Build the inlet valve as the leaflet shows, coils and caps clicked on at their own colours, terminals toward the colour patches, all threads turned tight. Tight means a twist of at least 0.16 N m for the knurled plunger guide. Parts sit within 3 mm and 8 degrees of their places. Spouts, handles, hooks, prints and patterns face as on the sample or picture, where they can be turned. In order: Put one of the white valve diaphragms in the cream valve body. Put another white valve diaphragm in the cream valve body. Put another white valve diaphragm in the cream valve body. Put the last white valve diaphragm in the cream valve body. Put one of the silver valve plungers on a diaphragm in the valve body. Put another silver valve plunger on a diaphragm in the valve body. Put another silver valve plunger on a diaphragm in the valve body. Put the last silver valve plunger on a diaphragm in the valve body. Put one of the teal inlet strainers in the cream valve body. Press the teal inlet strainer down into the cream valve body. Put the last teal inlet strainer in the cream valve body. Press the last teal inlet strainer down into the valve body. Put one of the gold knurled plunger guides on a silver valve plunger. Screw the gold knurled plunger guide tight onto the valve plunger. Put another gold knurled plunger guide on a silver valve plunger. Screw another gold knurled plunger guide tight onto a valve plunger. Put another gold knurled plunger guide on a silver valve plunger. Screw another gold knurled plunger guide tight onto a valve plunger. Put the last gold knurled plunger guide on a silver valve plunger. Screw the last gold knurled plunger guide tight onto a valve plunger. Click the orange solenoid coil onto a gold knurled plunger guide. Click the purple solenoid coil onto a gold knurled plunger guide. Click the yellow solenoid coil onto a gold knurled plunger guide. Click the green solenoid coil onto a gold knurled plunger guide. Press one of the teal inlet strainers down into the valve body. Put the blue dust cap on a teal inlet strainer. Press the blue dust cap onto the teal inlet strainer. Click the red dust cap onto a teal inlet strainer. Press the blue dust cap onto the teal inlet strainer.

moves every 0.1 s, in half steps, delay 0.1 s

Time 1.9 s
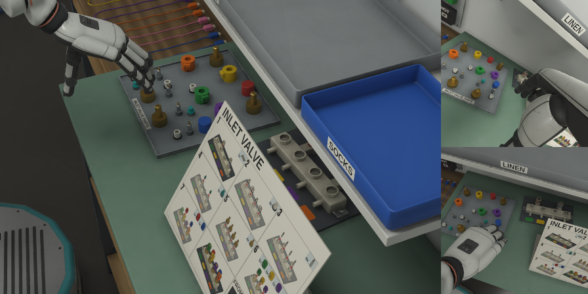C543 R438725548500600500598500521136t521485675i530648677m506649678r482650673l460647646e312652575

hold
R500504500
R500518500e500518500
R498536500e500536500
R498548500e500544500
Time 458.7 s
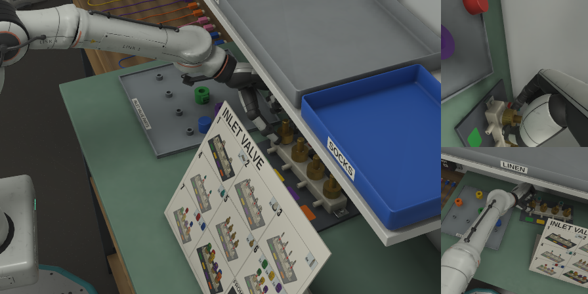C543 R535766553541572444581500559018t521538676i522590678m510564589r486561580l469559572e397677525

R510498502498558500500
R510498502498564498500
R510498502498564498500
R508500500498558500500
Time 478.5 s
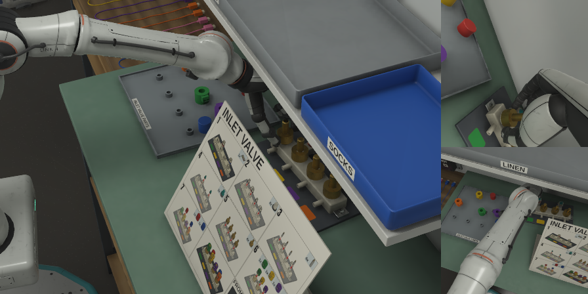C543 R535766552532590472568499573025t521534677i521599678m509562605r486557594l470555585e399677519

R498502494502470500500
R498502496502484502500
R500502498502494502500
hold
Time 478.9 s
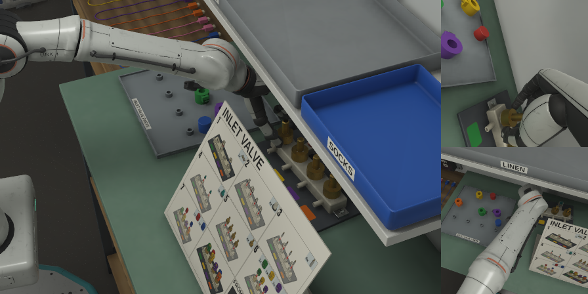C543 R535766552537590478555498584025t521534677i521599678m509562606r486557594l470555585e400677516

hold
Rt500504500i500495500m500500501
R498502496500498500500t500505500i500494500m500499500
R498502496500496500500t500505500i500494500m500500499
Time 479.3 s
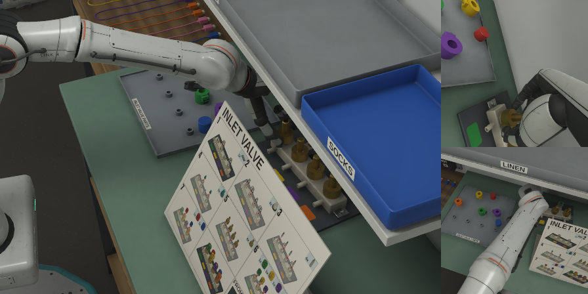C543 R535766552537591479554498584022t521536677i522597678m509562606r486557594l470555585e400678516

R498502496500500502500t500505500i500494500
R500502498500514502500t500499500i500493500
R500502500500526500500t500503499i500495499
R500502500500532498500t501510497i501489496m500500498r500501497l500501498
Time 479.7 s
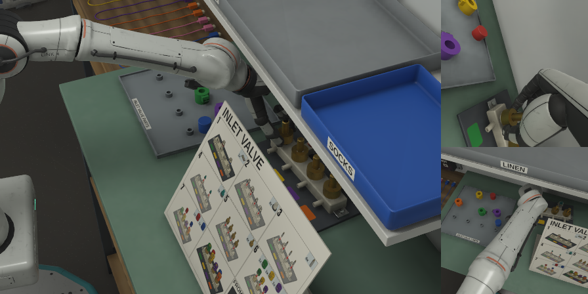C543 R535766552534591476559498580017t521538677i521592679m509562604r486557594l470555585e400678516

R500502500500534500500t502518495i503483494m500500495r500500496l501500496
R500500500500532500500t502519495i503481494r500500496l501501496
R500500502498532498500m500500496r500500496l501501496
R500500502498534498500m500500496r500500496l501501496
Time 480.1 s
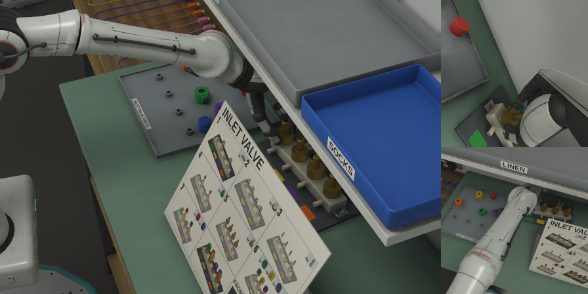C543 R535766552528591469577498564015t521540676i522591678m509562600r486557590l470556580e399677519

R502500500498536500500m500500496r500500496l500501497
R502500502498544500500m500500496r500501496l500501497
R504500502498552500500m500500496r500501496l500501497
R504498500498558498500m500500496r499501496l500501497
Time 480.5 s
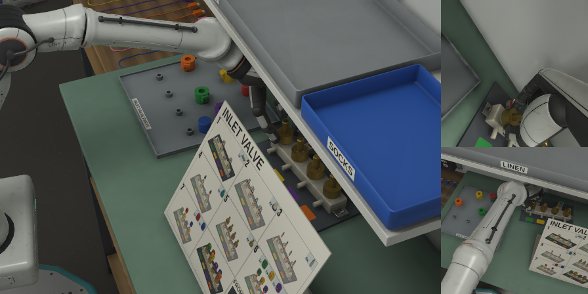C543 R535766552517591462593498537015t520540676i522591678m509562594r486557584l470558576e401679523

R506498500498566498500m500501496r499501497l500501497
R508498500496572500500
R506498500496568500500m500501498r500502498l500501499
R506498498496562500500
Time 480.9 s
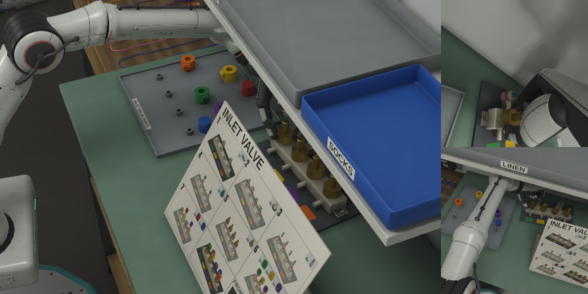C543 R535766552497591458599498488016t520540676i522590678m509563590r486558581l469559573e410688532

R506498498496558500500
R504498498498550500500t503519495i502483495r499502499
R504498498498540500500
R502498498498530502500
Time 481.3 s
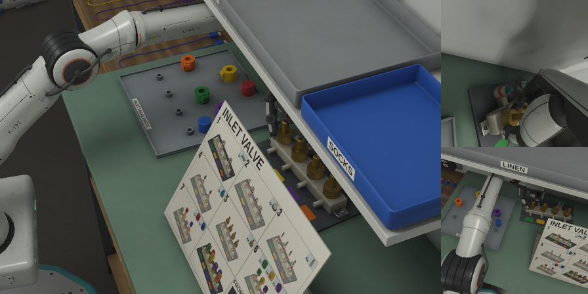C543 R536766552481591463586497450016t520539676i522590678m509564589r486561579l469560572e423704541

R500498498498516502500
Rt506520495
hold
hold
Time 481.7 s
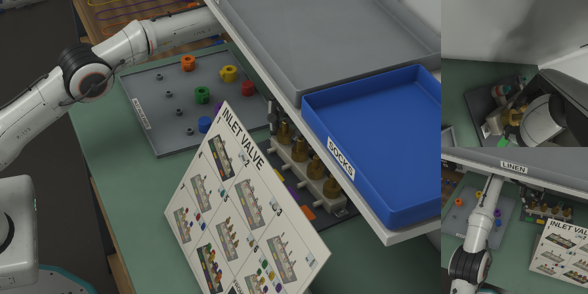C543 R536766552477590464581497441016t520539676i522590678m509564589r485561579l469560572e429715544

R498498500500502500500t503512497i502490497
R498498500500500500500t500502500i500498500
R498498500500488500500t500499500i500501500
R496498500500474500500t500499500i500501500
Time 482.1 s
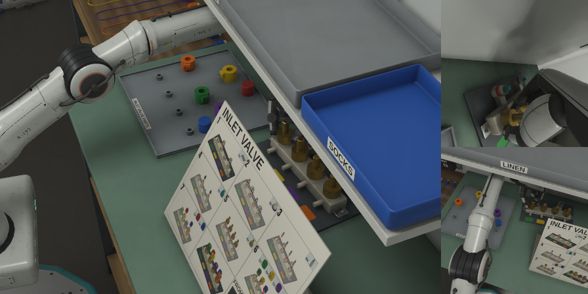C543 R536766552477590464581497442018t520538677i521591678m509564589r485561579l469560572e429715544

R494498500500464500500t500498500i500502500
R494498500502454500500t500498500i500502500
R494498500502448498500t500495500i500506500m500498504r500498503l501498503
R492496498502444498500t501496500m500499506r500499505l500498504
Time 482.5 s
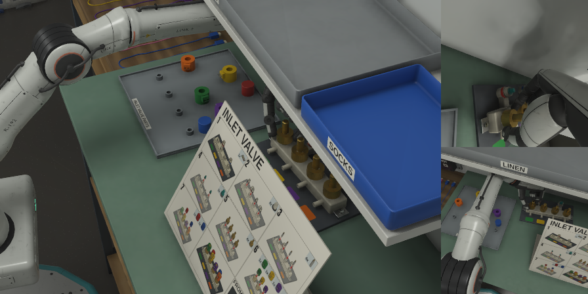C543 R536766552488590458595498469022t520535677i521594678m509564589r485561580l469560572e420700539

R490498498504434500500t501498500m500499508r501496506l501497508
R490498496504428500500t501501500m500500509r500498508l500499505
R490496496504434498500m500500503r500500505l500500504
R490498496504438500500m499500503r500501505l501500502
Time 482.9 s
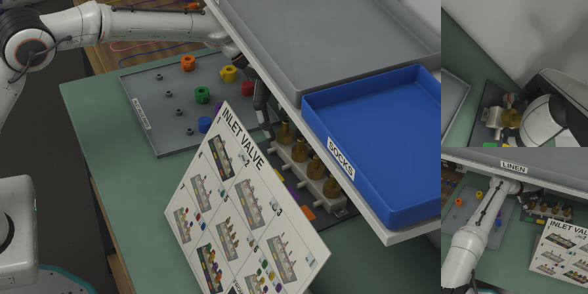C543 R535766552509590457598499517026t521533677i522599678m509562600r486557589l469557580e407685530

R492498496504442500500t500501500m499499505r500500503l501500502
R496498494504452500500r500500503l501500502
R496496494504462500500m500500504r500499502l500500502
R498498494504468500500m500502503l500499502
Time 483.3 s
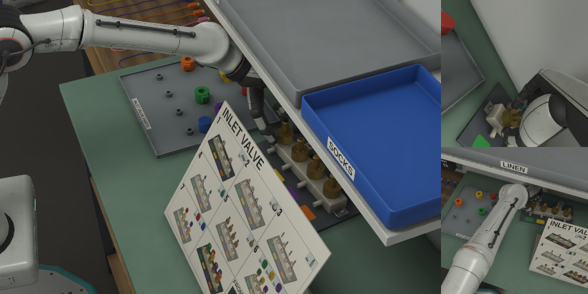C543 R535766552525590464584499554024t521534677i522599678m509560603r486558593l469557583e400678522

R498500494504468502500m500502503
R498500494502466502500l501499501
R498500494502468500500
R498500494502466502500
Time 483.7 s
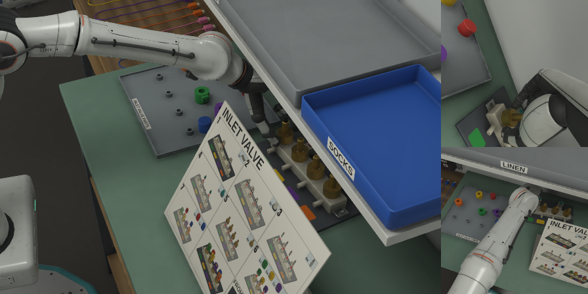C543 R535766552533590472568498573025t521534677i522599678m509562605r486557594l470555585e399677518

R498500494502470502500m500501502
R498502496502484500500
hold
Rm500500502
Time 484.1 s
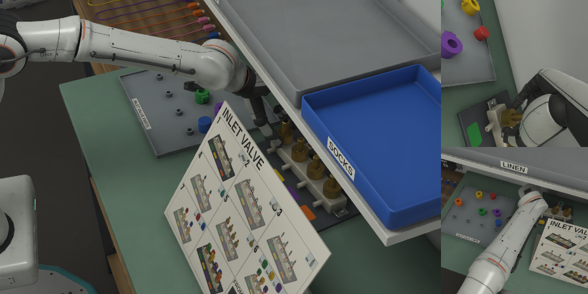C543 R535766552537590478555498584025t521534677i522599678m509562606r486557594l470555585e400677516

R500502498
R500502498500498502500t500504500i500495500m500500501
Rt500505500i500494500m499500500
R500502496500498500500t500505500i500494500
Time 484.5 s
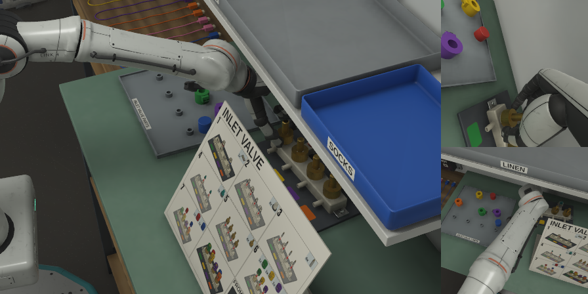C543 R535766552537591479554498584021t521536677i522596678m509562606r486557594l470555585e400678516

R498502496500498500500t500504500i500494500
R498502498500502500500t500499500i500494500
R500502498500516502500t500502499i500497499
R500502500500528502500t501509498i501491497m501500498r500501498l500500498
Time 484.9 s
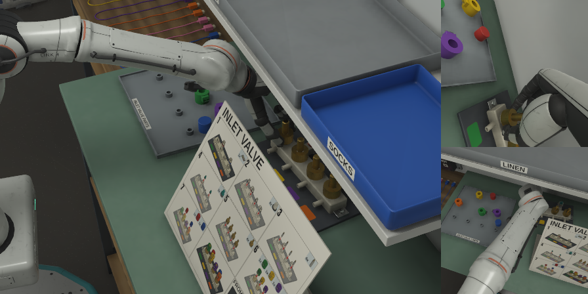C543 R535766552536591478556498583018t521538677i522592679m508562605r486557594l470555585e400678516

R500502500500532500500t501516496i502484495m501500495r500500496l501500496
R500502500500534498500t502519495i502481494r500500496l501501496
R500500500500534498500m500500495r500500496l501501496
R500500500498532500500m500500496r500500496l501501496
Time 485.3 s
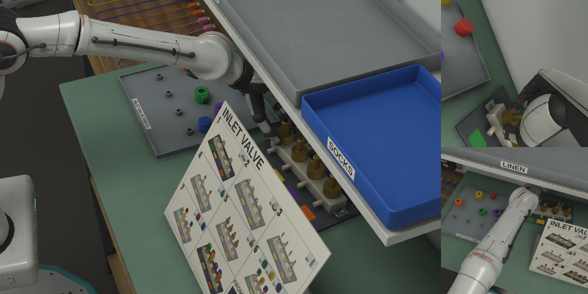C543 R535766552530591470574498567015t521540676i521591678m509562600r486557590l470556581e399677519

R502500500498532500500m500500496r500500496
R502500500498536500500m500500496r500501496l500501497
R502500500498546500500m500500496r500501496l500501497
R504500500498554498500m500500496r499501496l500501497
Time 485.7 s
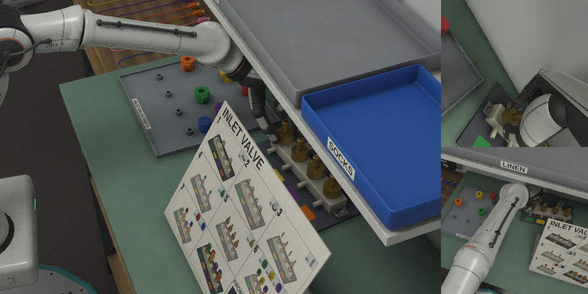C543 R535766552520591463590498544015t521540676i521591678m510563595r486557585l470557576e400679522

R506500500498558498500m500500496r499501497l500501497
R506498500498566498500
R508498500496572500500m500501497r500502498l500501498
R508498498496566500500
